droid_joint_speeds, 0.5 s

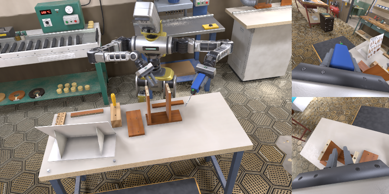R joints 98 27 -85 114 -100 58 40, 415 69 334, 31 59 -74, 82 -56 -9, 20. L joints 88 91 -74 115 -82 37 -1, 501 338 405, 82 -40 -40, -43 -90 1, 42. Torso joints 465. Base. Camera 1627 316 1194, -76 -19 -62, -19 98 -7

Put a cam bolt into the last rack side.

[-0.05, 0.70, -0.07, 0.19, 0.09, 0.14, 0.11, 0.82, 0.00, 0.00, 0.00, 0.00, 0.00, 0.01, 0.00, 0.71, -0.003, 0.000, 0.000, 0.000]
